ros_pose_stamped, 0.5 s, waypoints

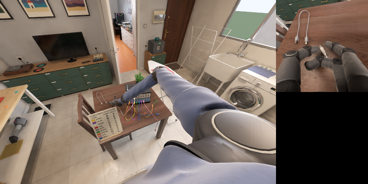R 973 -220 795, 75 7 -66, -11 -97 -22, 0, tips 0 -20 168, 15 16 178, -15 -25 119. Base. Camera 128 -51 1739, 61 -39 -69, -54 -84 0
pose: {position: {x: 0.9731, y: -0.2203, z: 0.7952}, orientation: {x: -0.905, y: 0.095, z: -0.406, w: 0.081}}
gripper: {position: 0.0000}
thumb: {thumb_x: 0.0000, thumb_y: -0.0201, thumb_z: 0.1681}
index: {index_x: 0.0152, index_y: 0.0162, index_z: 0.1776}
middle: {middle_x: -0.0152, middle_y: -0.0252, middle_z: 0.1188}
base: {forward: 0.0000, left: 0.0000, turn_left: 0.000}

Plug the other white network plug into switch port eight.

pose: {position: {x: 0.9693, y: -0.2174, z: 0.7676}, orientation: {x: -0.915, y: 0.101, z: -0.386, w: 0.061}}
thumb: {thumb_x: 0.0000, thumb_y: -0.0202, thumb_z: 0.1683}
index: {index_x: 0.0152, index_y: 0.0165, index_z: 0.1777}
middle: {middle_x: -0.0152, middle_y: -0.0253, middle_z: 0.1186}
base: {forward: 0.0000, left: 0.0001, turn_left: 0.000}
